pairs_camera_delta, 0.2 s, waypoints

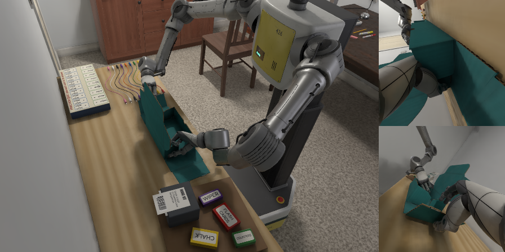R -178 -111 1330, 7 99 7, 14 6 -99, 60, tips 12 13 133, 26 89 135, 6 89 135, -11 43 71. L -84 116 1155, -78 62 5, 45 62 -64, 0, tips 17 -42 133, 26 -57 134, 6 -55 133, -11 -46 60. Base. Camera 911, 3 -72 -69

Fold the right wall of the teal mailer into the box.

R: position x=+6 y=+4 z=-15 rotation rx=-0.1 ry=+0.0 rz=+0.0 grip=+1 thumb thumb_x=+0 thumb_y=+0 thumb_z=+0 index index_x=+0 index_y=+1 index_z=+0 middle middle_x=+0 middle_y=+0 middle_z=+0 ring ring_x=+0 ring_y=+1 ring_z=+0 | L: position x=+1 y=+7 z=+5 rotation rx=-1.3 ry=-1.7 rz=+2.4 thumb thumb_x=+3 thumb_y=-26 thumb_z=-11 index index_x=-4 index_y=+12 index_z=-5 middle middle_x=+0 middle_y=+10 middle_z=-6 ring ring_x=+0 ring_y=+1 ring_z=+1 | base forward=+0 left=+0 turn_left=+0.0
